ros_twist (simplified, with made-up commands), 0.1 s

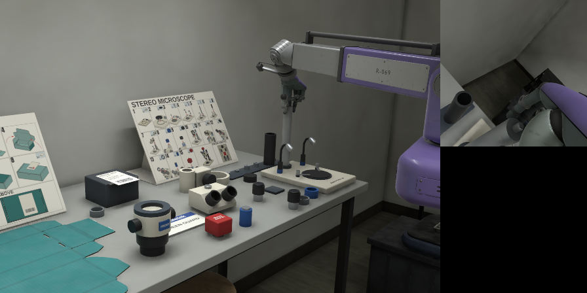R 658 -428 239, -1 2 -100, 2 -100 -2, 38, tips 15 21 122, 24 74 123, 6 74 123, -9 30 76, -18 31 67. Base. Camera -48 1162 530, 51 -82 -24, -85 -53 3

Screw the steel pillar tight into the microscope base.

twist: {linear: {x: 0.000, y: 0.000, z: 0.000}, angular: {x: -0.02, y: -0.02, z: 2.23}}
gripper: {position: 0.038}
thumb: {thumb_x: 0.000, thumb_y: 0.000, thumb_z: 0.000}
index: {index_x: 0.000, index_y: 0.000, index_z: 0.000}
middle: {middle_x: 0.010, middle_y: 0.002, middle_z: 0.000}
ring: {ring_x: 0.000, ring_y: 0.000, ring_z: 0.000}
little: {little_x: -0.002, little_y: 0.009, little_z: 0.010}
cmd_vel: {linear: {x: 0.000, y: 0.000}, angular: {z: 0.00}}
